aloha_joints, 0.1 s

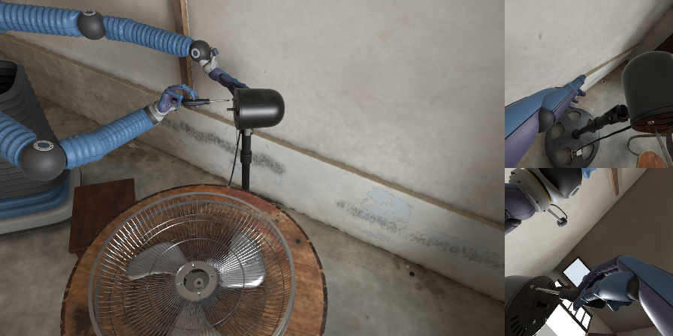R joints 97 51 -101 100 -54 -101 94, 904 -410 832, 73 -67 13, -1 19 98, 17, tips 15 25 144, 24 54 143, 6 60 142, -9 35 58. L joints 106 -14 -91 25 107 -42 72, 1046 -357 763, -11 -87 -49, -88 -15 45, 5, tips 62 -120 84, 26 -137 132, -5 -143 138, -21 -132 135. Torso joints 124. Camera 766 -1476 1616, 23 65 -73, 96 -29 5
[1.845, -0.236, -1.590, 0.433, 1.867, -0.724, 1.254, 0.04, 0.062, -0.120, 0.084, 0.026, -0.137, 0.132, -0.005, -0.143, 0.138, -0.021, -0.132, 0.135, 1.691, 0.883, -1.763, 1.739, -0.943, -1.756, 1.640, 0.14, 0.015, 0.025, 0.144, 0.024, 0.054, 0.143, 0.006, 0.060, 0.142, -0.009, 0.035, 0.058, 0.124]

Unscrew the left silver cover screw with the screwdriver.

[1.843, -0.236, -1.590, 0.431, 1.868, -0.724, 1.252, 0.04, 0.062, -0.121, 0.084, 0.026, -0.137, 0.132, -0.005, -0.143, 0.138, -0.021, -0.133, 0.135, 1.630, 0.840, -1.601, 1.759, -0.739, -1.882, 1.774, 0.01, 0.016, 0.050, 0.142, 0.022, 0.045, 0.139, 0.006, 0.044, 0.134, -0.009, 0.035, 0.059, 0.125]
